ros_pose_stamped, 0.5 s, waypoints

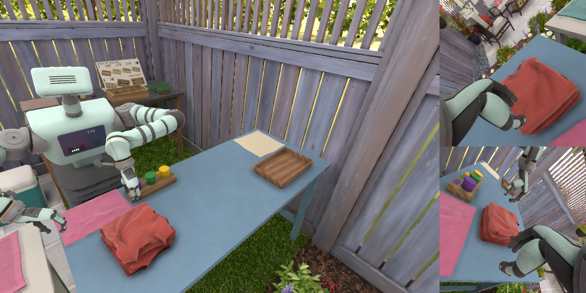R 522 -200 152, 6 12 -99, 48 87 13, 29, tips 13 19 104, 18 59 105, 4 60 105. L 530 45 162, -21 -8 -97, -96 -15 22, 28, tips 13 -19 104, 18 -60 105, 4 -60 105. Base. Camera 1196 -115 775, -62 57 -53, 66 75 4
right_pose: {position: {x: 0.5216, y: -0.2002, z: 0.1524}, orientation: {x: 0.247, y: 0.967, z: 0.064, w: 0.016}}
right_gripper: {position: 0.0286}
right_thumb: {thumb_x: 0.0126, thumb_y: 0.0186, thumb_z: 0.1040}
right_index: {index_x: 0.0177, index_y: 0.0595, index_z: 0.1054}
right_middle: {middle_x: 0.0036, middle_y: 0.0603, middle_z: 0.1053}
left_pose: {position: {x: 0.5297, y: 0.0445, z: 0.1624}, orientation: {x: 0.756, y: -0.645, z: -0.054, w: 0.099}}
left_gripper: {position: 0.0285}
left_thumb: {thumb_x: 0.0130, thumb_y: -0.0187, thumb_z: 0.1041}
left_index: {index_x: 0.0178, index_y: -0.0598, index_z: 0.1052}
left_middle: {middle_x: 0.0036, middle_y: -0.0597, middle_z: 0.1053}
base: {forward: 0.0000, left: 0.0000, turn_left: 0.000}

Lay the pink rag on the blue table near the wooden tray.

right_pose: {position: {x: 0.5077, y: -0.1915, z: 0.1341}, orientation: {x: 0.339, y: 0.940, z: 0.046, w: 0.017}}
right_gripper: {position: 0.0288}
right_thumb: {thumb_x: 0.0127, thumb_y: 0.0185, thumb_z: 0.1040}
right_index: {index_x: 0.0177, index_y: 0.0599, index_z: 0.1056}
right_middle: {middle_x: 0.0036, middle_y: 0.0598, middle_z: 0.1060}
left_pose: {position: {x: 0.4981, y: 0.0413, z: 0.1498}, orientation: {x: 0.539, y: -0.840, z: -0.047, w: 0.040}}
left_gripper: {position: 0.0281}
left_thumb: {thumb_x: 0.0132, thumb_y: -0.0185, thumb_z: 0.1041}
left_index: {index_x: 0.0181, index_y: -0.0599, index_z: 0.1052}
left_middle: {middle_x: 0.0036, middle_y: -0.0596, middle_z: 0.1053}
